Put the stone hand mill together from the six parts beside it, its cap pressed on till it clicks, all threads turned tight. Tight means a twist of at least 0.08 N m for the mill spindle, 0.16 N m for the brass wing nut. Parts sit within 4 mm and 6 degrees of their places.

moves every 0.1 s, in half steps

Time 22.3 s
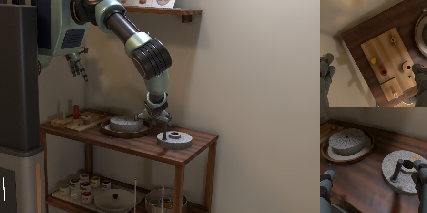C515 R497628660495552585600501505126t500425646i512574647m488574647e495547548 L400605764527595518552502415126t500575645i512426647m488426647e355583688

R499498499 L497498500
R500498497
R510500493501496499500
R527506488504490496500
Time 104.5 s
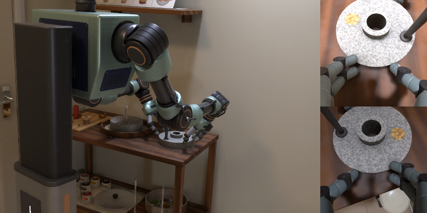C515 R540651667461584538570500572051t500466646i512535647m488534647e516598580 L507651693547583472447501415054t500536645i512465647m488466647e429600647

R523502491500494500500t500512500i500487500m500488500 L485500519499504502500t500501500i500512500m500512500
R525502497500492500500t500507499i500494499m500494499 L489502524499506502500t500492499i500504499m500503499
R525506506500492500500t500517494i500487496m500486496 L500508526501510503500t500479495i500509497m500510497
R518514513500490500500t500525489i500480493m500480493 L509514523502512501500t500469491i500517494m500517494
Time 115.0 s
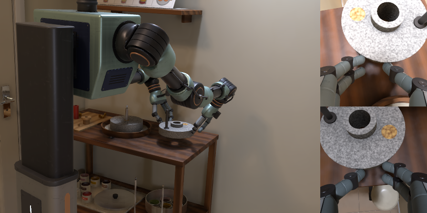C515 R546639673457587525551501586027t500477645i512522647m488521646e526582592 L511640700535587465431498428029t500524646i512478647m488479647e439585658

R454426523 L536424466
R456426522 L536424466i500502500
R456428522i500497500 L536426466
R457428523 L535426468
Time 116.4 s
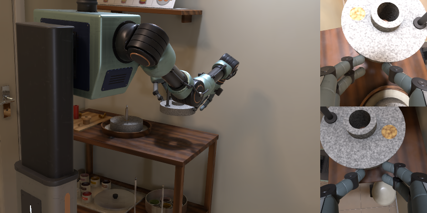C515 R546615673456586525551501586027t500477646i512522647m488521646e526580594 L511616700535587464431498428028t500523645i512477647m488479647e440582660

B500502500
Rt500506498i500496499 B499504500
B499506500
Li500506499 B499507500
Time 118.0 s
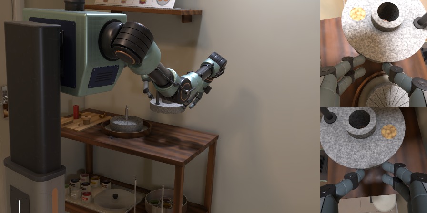C515 R535615681456586525551501586027t500477646i512522647m488521646e515580601 L499615707535587464431498428028t500523646i512478647m488479647e429582667

B500505500
L535486468495496490500t500490498 B500504500
Rt500509498 L535486468
hold
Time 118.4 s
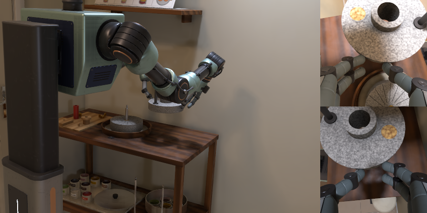C515 R533615682457586525551501586027t500477646i512522647m488521646e513580602 L498616708535587464431498428028t500523646i512478647m488479647e427582668

B500501500
B500502500
B499503500
Li500508498 B499505500
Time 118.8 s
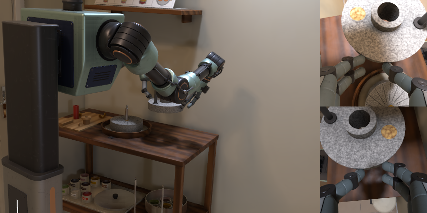C515 R533615682456586525551501586027t500477646i512522647m488521646e513580602 L497615709535587465431498428028t500523646i512478647m488479647e427583668

B499507500
B500508500
Rt500510497i500495498 B499508500
B499509500
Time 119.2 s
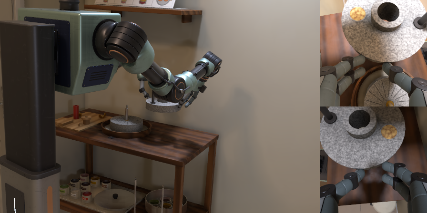C515 R530615684456586525551501586027t500477646i512522647m488521646e510580604 L494615710535587465431498428028t500523646i512478647m488479647e424583670

Lt500489498 B499509500
Ri500494499 B499510500
Li500509497 B499510500
Rt500509498i500493499 B499510500
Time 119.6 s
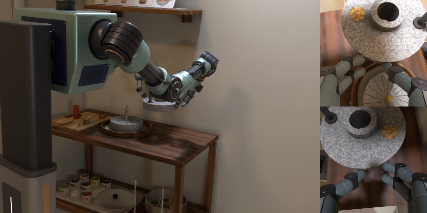C515 R526615686456586525551501586027t500477645i512523646m488521646e506580606 L491615713535587465431498428028t500523646i512477647m488479647e420583672

B499510500
Ri500492499 B499510500
Lt500490497 B499509500
Li500510497 B499508500
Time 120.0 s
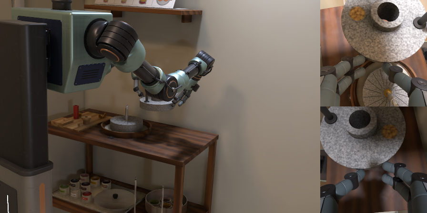C515 R522615688456586525551501586027t500477645i512522647m488521646e503580608 L487616715535587465431498428028t500523646i512478647m488479647e417583675

B499507500
Lt500489497 B499506500
B499505500
Ri500492498 B500504500
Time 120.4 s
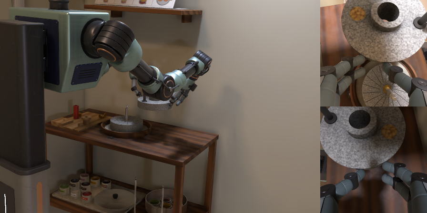C515 R520615690456586525551501586027t500477645i512522647m488521646e500580610 L485615716535587465431498428028t500523646i512478647m488479647e414583676

hold
hold
Rt500510498 Li500511497 B499501500
Ri500491498 B499502500
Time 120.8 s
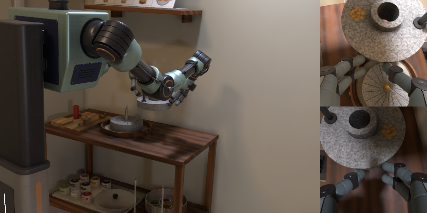C515 R520615690456586525551501586027t500477645i512522647m488521646e500580610 L484616717535587465431498428028t500523646i512478647m488479647e414583676

B500504500
B500505500
B499507500
B499508500
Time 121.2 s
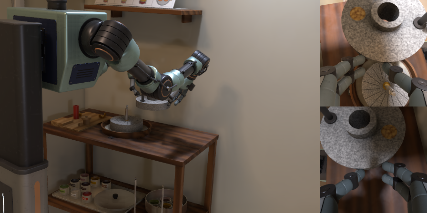C515 R518615691456586525551501586027t500477646i512522647m488521646e498580611 L482616718535587465431498428028t500523646i512478647m488479647e412583678

B499508500
B499509500
Ri500491498 Li500512497 B499510500
Lt500489496i500512496 B499510500
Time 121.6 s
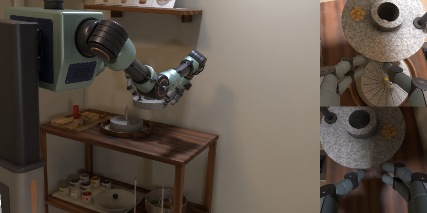C515 R514615693456586525551501586027t500477646i512522647m488521646e495580613 L479615720535587465431498428028t500523646i512478647m488479647e409583680

B499510500
Lt500488496 B499510500
Ri500491498 B499510500
Lt500487497 B499509500
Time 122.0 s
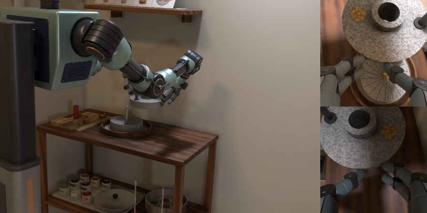C515 R511615695456586525551501586027t500477646i512522647m488521646e491580616 L476615722535587465431499428028t500524645i512478646m488479647e405583682

Rt500511497 B499509500
B499508500
B499507500
B499505500
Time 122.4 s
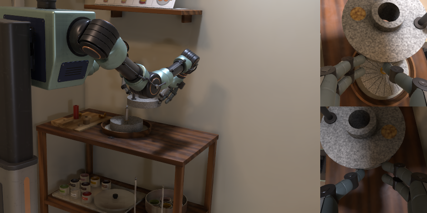C515 R508615697456586525551501586027t500477646i512522647m488521646e488580618 L472615724535587465431498428028t500524645i512478646m488479647e402583684

B499504500
Rt500512497 Lt500486497 B500503500
hold
hold
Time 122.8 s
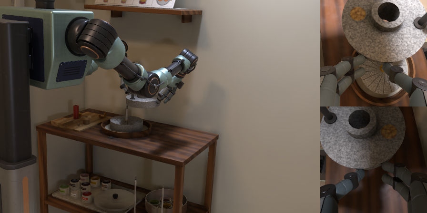C515 R506615698456586525551501586027t500477646i512522647m488521646e487580618 L471615725535587465431498428028t500523646i512478646m488479647e401583685

B500501500
B499503500
Li500512497 B499505500
B499506500
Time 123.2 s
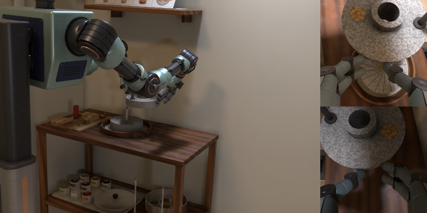C515 R506615699456586525551501586027t500477646i512522647m488521646e486580619 L470615725535587465431498428028t500523646i512478647m488479647e400583685

Ri500490497 B500507500
B499508500
B499509500
B499509500
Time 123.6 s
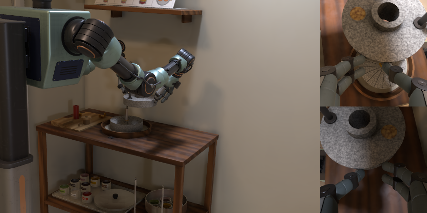C515 R503615700456586525551501586027t500477646i512522647m488521646e483580621 L468616727535587465431498428028t500523646i512478647m488479647e397583687

Li500513496 B499510500
B499510500
B499510500
B499510500
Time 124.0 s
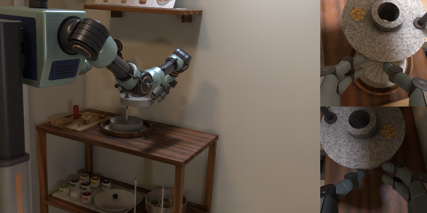C515 R499615703456586525551501586027t500477646i512522647m488521646e479580623 L463615730535587465431499428028t500523646i512478647m488479647e393583689

B499510500
Rt500513497 B499509500
B499508500
B499508500
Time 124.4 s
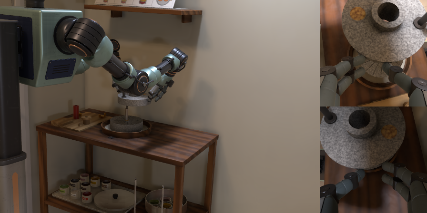C515 R495615705456586525551501586027t500477646i512522647m488521646e476580625 L460615732535587465431498428028t500523646i512478647m488479647e390583692

B499507500
B499505500
Ri500489497 B499503500
Li500514496 B500502500
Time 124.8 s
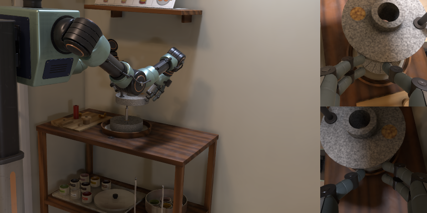C515 R493615706456587525551501586027t500477646i512522647m488521646e474580626 L458615733535587465431499428028t500523646i512478647m488479647e388583693

hold
Lt500486496 B500502500
B500503500
Li500514495 B499505500
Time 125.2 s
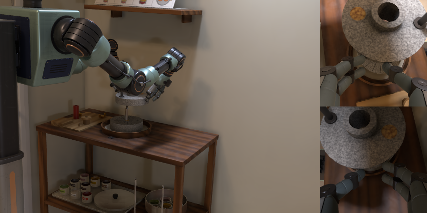C515 R493615707456586525551501586027t500477646i512522647m488521646e473580627 L458615733535587465431498428028t500523646i512478647m488479647e387583693

B499507500
B499509500
B499509500
B499510500
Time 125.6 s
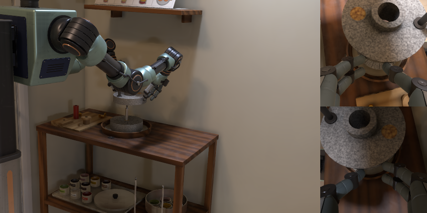C515 R490615709456586525551501586027t500477646i512522647m488521646e470580629 L454615735535587465431499428028t500523646i512478647m488479647e384583695

B499509500
Ri500488496 B499508500
Rt500513496 B499506500
B500504500
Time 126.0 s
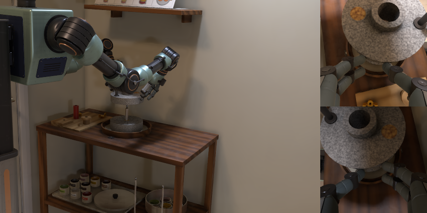C515 R487615710456586525551501586027t500477646i512522647m488521646e467580631 L451616737535587465431498428028t500523646i512478647m488479647e381583697

Ri500488497 Lt500485496 B500502500
hold
hold
hold
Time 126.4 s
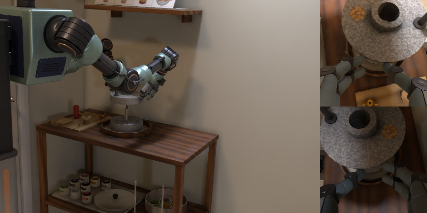C515 R486615711456586525551501586027t500477646i512522647m488521646e466580631 L451616738535587465431498428027t500523646i512478647m488479647e380583697

hold
hold
R459494519 L532492468
R459504519i500487496 L532502468
R462518519 L532516468
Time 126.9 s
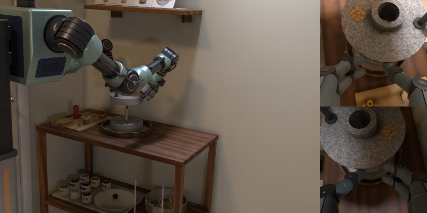C515 R486617711456586525551501586027t500477646i512522647m488521646e466580631 L451617738535587465431498428027t500523646i512478647m488479647e380583697

R462528519t500512496 L532526468t500485495
R462536519 L532536468
R462546519 L532546468
R462546519 L532544468i500515495
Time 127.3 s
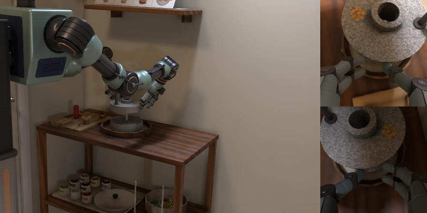C515 R487627711456586525551501586027t500477645i512522646m488521646e466582629 L451628737535587465431499428027t500523646i512478647m488479647e379585696

R460540518 L532538468
R459530519 L533528467
R459518519t500513496i500486496 L533516467
R458506521 L535506468
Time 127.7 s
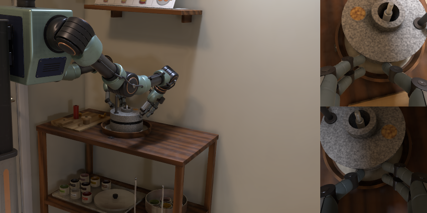C515 R487637710456586525552501586027t500477645i512522646m488521646e466583629 L451637737535587465431499428027t500523646i512478647m488479647e379586695

R458498521 L535498468t500486496
R457494523 L535492468
R457492523i500486497 L535492468
R457492523 L535490468
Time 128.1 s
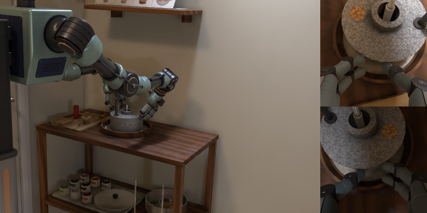C515 R487639710457586525552501586027t500477645i512522646m488521646e466582629 L451640737535587465431499428027t500523646i512478647m488479647e379585696

R457492523 L536490466
R456494522 L536492466
R456496522t500513497 L536494466i500516495
Lt500487496
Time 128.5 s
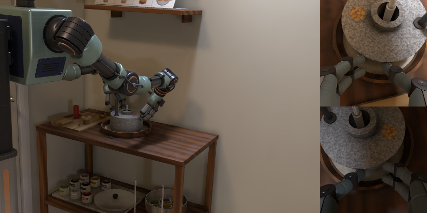C515 R487640710457586526552501585027t500477645i512522647m488521646e467582629 L451640737535587465432498427027t500522645i512478647m488479647e379585696

Ri500485496 L536496466
hold
hold
R464498515i500485495 L527496472
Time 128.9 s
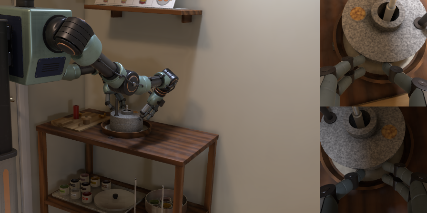C515 R487640710456586526552501585027t500477645i512522647m488521646e467581629 L451640737536586465432498427027t500523645i512478647m488479647e380585696

R473500509 L517498480
R483500501 L509500486
R493502496i500484495 L499500494
R503500488 L489500502t500490497i500516494
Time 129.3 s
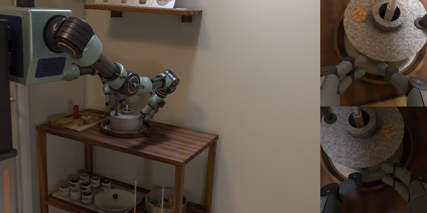C515 R487640710454584528552500585015t500487643i512518646m488521646e468582629 L451640738539585463432499427014t500512642i512484645m488479647e378585697

R510498480t500504499 L480498506t500497499
R510498480t500493502i500501500 L480496506t500508503i500498501
R507496488t500489503i500510503 L485496505t500511504i500488505
R504498493t500490502i500512503 Lt500510503i500487505
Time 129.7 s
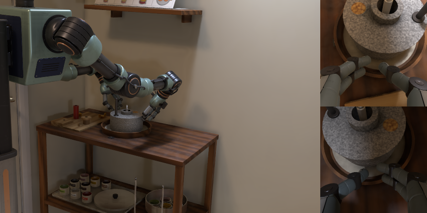C515 R489640707454584528553500585019t500481645i512515645m488521646e469583627 L448640739539584463432499426020t500519645i512485645m488479647e376586698

Ri500509502
L498498499i500495501
Ri500502501 Li500498500
hold
